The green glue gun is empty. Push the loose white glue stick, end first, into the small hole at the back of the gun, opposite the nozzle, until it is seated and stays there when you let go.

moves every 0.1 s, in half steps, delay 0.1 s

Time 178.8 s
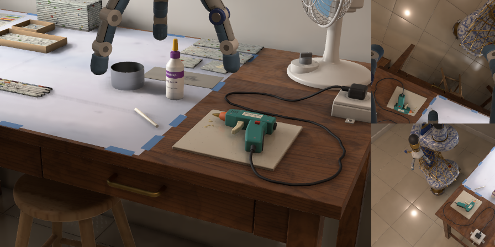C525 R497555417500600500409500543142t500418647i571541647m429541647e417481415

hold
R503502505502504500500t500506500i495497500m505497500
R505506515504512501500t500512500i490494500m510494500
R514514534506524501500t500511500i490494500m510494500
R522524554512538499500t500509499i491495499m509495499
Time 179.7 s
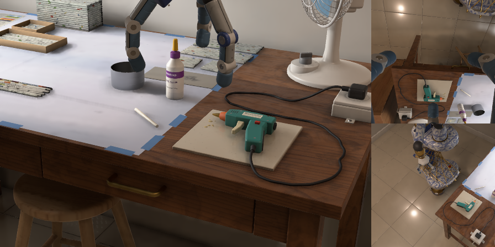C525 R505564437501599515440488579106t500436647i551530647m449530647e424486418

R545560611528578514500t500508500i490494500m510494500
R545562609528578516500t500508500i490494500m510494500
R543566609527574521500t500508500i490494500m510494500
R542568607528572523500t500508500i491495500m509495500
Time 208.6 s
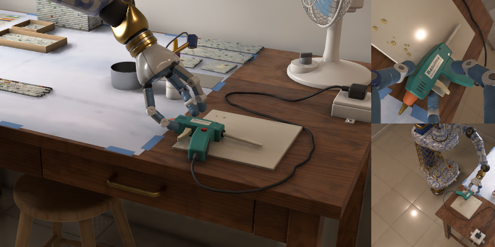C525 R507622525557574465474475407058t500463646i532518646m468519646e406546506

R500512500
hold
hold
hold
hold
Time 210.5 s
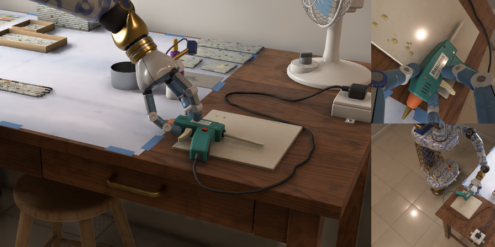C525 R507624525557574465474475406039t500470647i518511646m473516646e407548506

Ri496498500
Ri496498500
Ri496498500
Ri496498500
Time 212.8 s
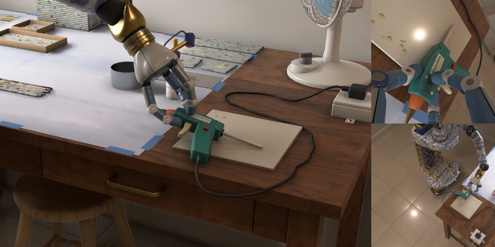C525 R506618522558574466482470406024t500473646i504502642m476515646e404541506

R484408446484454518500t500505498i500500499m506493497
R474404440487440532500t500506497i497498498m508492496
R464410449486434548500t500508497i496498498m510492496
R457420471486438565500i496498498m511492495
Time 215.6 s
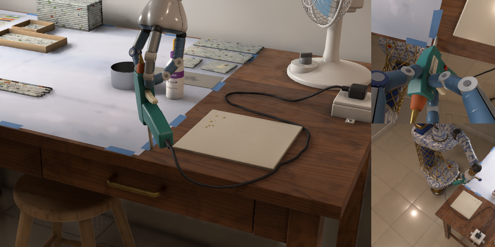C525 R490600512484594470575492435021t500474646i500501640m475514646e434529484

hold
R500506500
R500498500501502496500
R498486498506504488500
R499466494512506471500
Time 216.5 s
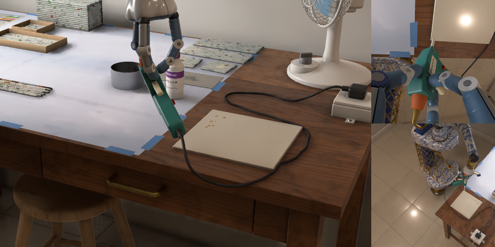C525 R495594511522596483561473425022t500473646i501501641m475513646e418506483

R568548530517534431500
R569558542512538444500
R560558548511538459500
R549556546510532471500m512490494
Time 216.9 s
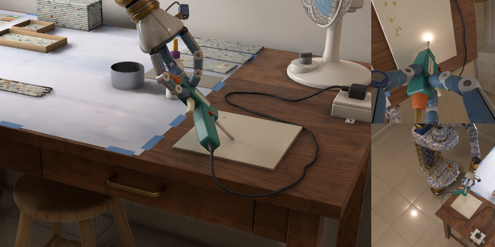C525 R510604517558579481525461411022t500473646i501501641m474513646e406516496

R544554539510528481500
R536548535510522488500
R532542532510518492500
R528536526509516494500
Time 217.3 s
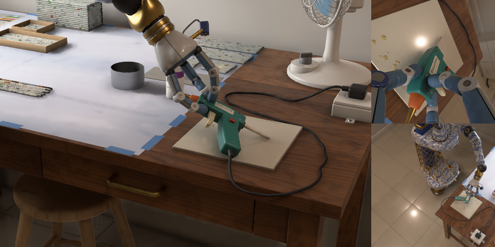C525 R519614525563573474502466406021t500473646i500500640m475513646e411539503

R526534525509512494500i501500500
R523530520507508494500t500508497i504502502m507493497
R517522513507506494500
R514518509505504495500t500508498m506493498
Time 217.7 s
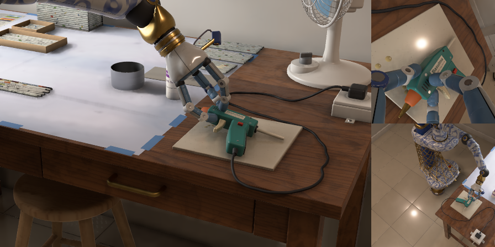C525 R524621530563572472492471405023t500473646i503502641m476513645e420553500

R512514506505502497500i500500501
R507508503
R502502502i499499499
hold
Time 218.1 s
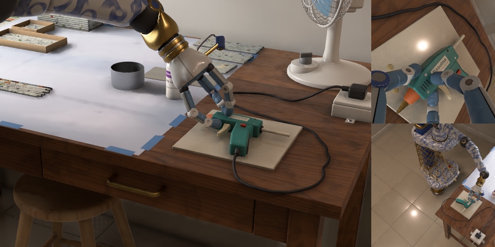C525 R526624531564572473489474404024t500473647i504502643m476514646e424558498

hold
Rt500506498m505495498
Rt500502499m502498499
Rt500499500i501500500m499500500
Rt500499500i502501501m499500500
Rt500498500i503502501m498501500
Rt500498500m498501500
Rt500495500i507505501m495503500
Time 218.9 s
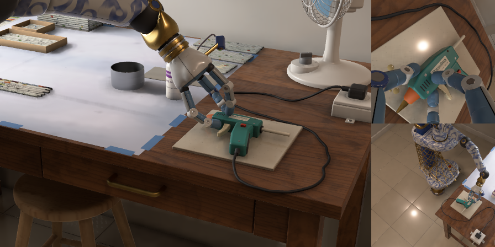C525 R526623531564572473490474404029t500470647i506503643m474515646e424558498

Rt500490500i519511503m490505501
Ri523514503m491505500
Rt500497499i519511502m495503500
Ri511506501m500501500
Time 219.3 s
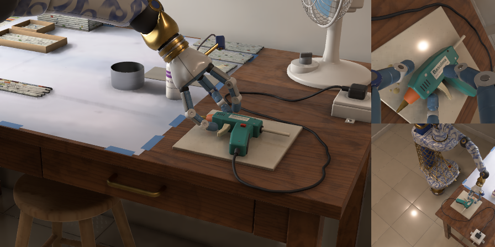C525 R526623531564572474490474404056t500461647i525515646m465520646e424558498

Rt500501500m502499500
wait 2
Ri501501500m501499500
hold
R500498500
R500488500
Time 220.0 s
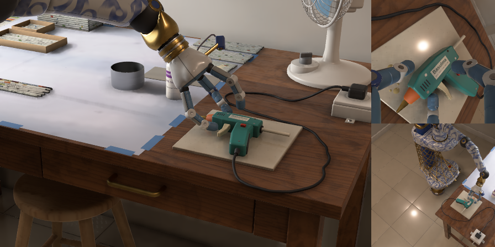C525 R526624531564572474490474404060t500462647i533519646m467519646e424558498

R500476498
R498460498
R495444503
R491426504
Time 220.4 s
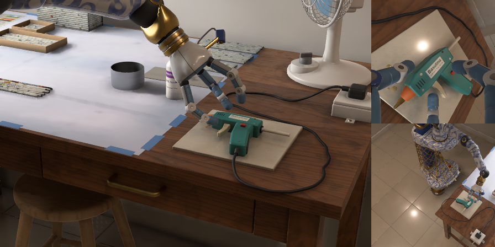C525 R526619531565572474490474404060t500462647i533519646m467519646e422554499

R487412505
R485410505
R485420505
R490442502
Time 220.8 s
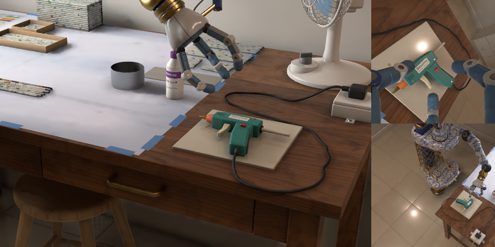C525 R523601532565572474490474404060t500462647i533519646m467519646e418542500

R494464501
R498484500
hold
hold
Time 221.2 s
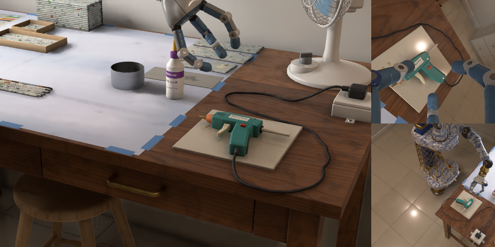C525 R522593532564572474490474404060t500462647i533519646m467519646e417537500

hold
hold
hold
hold
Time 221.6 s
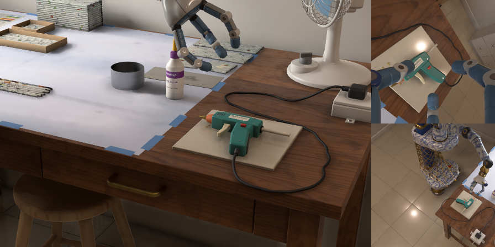C525 R522593532564572473490474404060t500462647i533519646m467519646e417538500

hold
hold
hold
hold
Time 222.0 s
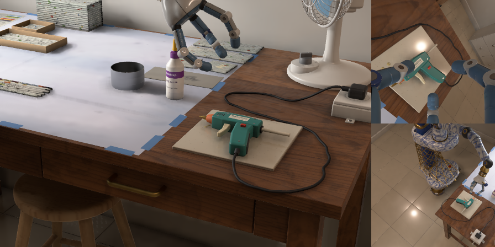C525 R522593532564572473490474404060t500462647i533519646m467519646e417538500

done
